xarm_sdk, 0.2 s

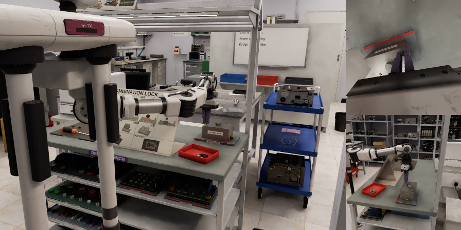R 846 -248 103, 0 -1 -100, 12 99 -1, 8. Base. Camera -567 -669 514, 89 38 -25, 40 -92 1
arm.set_servo_cartesian([845.6, -247.8, 103.4, -179.7, 0.2, 172.8])
arm.set_gripper_position(61)
base.move(0.0, 0.0, 0.0)

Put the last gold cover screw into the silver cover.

arm.set_servo_cartesian([845.5, -248.0, 98.4, -179.7, 0.1, 172.8])
arm.set_gripper_position(0)
